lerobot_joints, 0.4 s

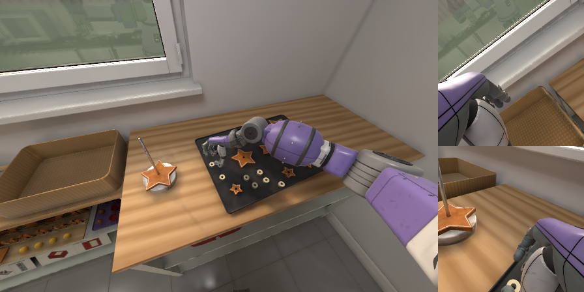R joints 73 38 -68 93 78 -47 15, 495 -22 47, -26 35 -90, 81 59 0, 24, tips 16 20 106, 16 73 108, 7 44 74, -10 40 66. L joints 91 87 -41 105 80 -86 26, 440 447 345, 0 -1 -100, -99 -17 0, 96, tips 15 12 123, 21 -106 124, 4 -106 125, -13 -107 122. Torso joints 478. Base. Camera 141 -10 508, 68 -9 -73, -13 -99 0
{"right_j1.pos": 72.9, "right_j2.pos": 38.3, "right_j3.pos": -68.5, "right_j4.pos": 92.8, "right_j5.pos": 77.7, "right_j6.pos": -46.6, "right_j7.pos": 15.4, "right_grip.pos": 25, "right_thumb_x.pos": 16.1, "right_thumb_y.pos": 19.5, "right_thumb_z.pos": 106.4, "right_index_x.pos": 16.5, "right_index_y.pos": 73.0, "right_index_z.pos": 107.6, "right_middle_x.pos": 6.5, "right_middle_y.pos": 43.9, "right_middle_z.pos": 73.8, "right_ring_x.pos": -10.1, "right_ring_y.pos": 39.9, "right_ring_z.pos": 65.8, "left_j1.pos": 90.7, "left_j2.pos": 86.7, "left_j3.pos": -40.8, "left_j4.pos": 105.0, "left_j5.pos": 80.2, "left_j6.pos": -86.0, "left_j7.pos": 25.9, "left_grip.pos": 100, "left_thumb_x.pos": 15.1, "left_thumb_y.pos": 12.0, "left_thumb_z.pos": 123.1, "left_index_x.pos": 21.1, "left_index_y.pos": -105.7, "left_index_z.pos": 124.2, "left_middle_x.pos": 4.0, "left_middle_y.pos": -106.2, "left_middle_z.pos": 125.3, "left_ring_x.pos": -12.5, "left_ring_y.pos": -106.9, "left_ring_z.pos": 121.5, "t1.pos": 478.4, "forward.pos": 0.0, "left.pos": 0.0, "turn_left.pos": 0.0}

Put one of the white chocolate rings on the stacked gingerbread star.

{"right_j1.pos": 71.5, "right_j2.pos": 41.2, "right_j3.pos": -67.9, "right_j4.pos": 92.6, "right_j5.pos": 75.4, "right_j6.pos": -45.2, "right_j7.pos": 16.8, "right_grip.pos": 21, "right_thumb_x.pos": 17.1, "right_thumb_y.pos": 23.1, "right_thumb_z.pos": 105.5, "right_index_x.pos": 16.7, "right_index_y.pos": 68.5, "right_index_z.pos": 106.5, "right_middle_x.pos": 6.5, "right_middle_y.pos": 43.4, "right_middle_z.pos": 74.2, "right_ring_x.pos": -10.1, "right_ring_y.pos": 39.9, "right_ring_z.pos": 65.8, "left_j1.pos": 90.7, "left_j2.pos": 86.6, "left_j3.pos": -40.8, "left_j4.pos": 105.1, "left_j5.pos": 80.1, "left_j6.pos": -86.1, "left_j7.pos": 25.9, "left_grip.pos": 100, "left_thumb_x.pos": 15.1, "left_thumb_y.pos": 12.0, "left_thumb_z.pos": 123.1, "left_index_x.pos": 21.1, "left_index_y.pos": -105.7, "left_index_z.pos": 124.2, "left_middle_x.pos": 4.0, "left_middle_y.pos": -106.2, "left_middle_z.pos": 125.3, "left_ring_x.pos": -12.5, "left_ring_y.pos": -106.9, "left_ring_z.pos": 121.5, "t1.pos": 478.4, "forward.pos": 0.0, "left.pos": -0.2, "turn_left.pos": 0.0}
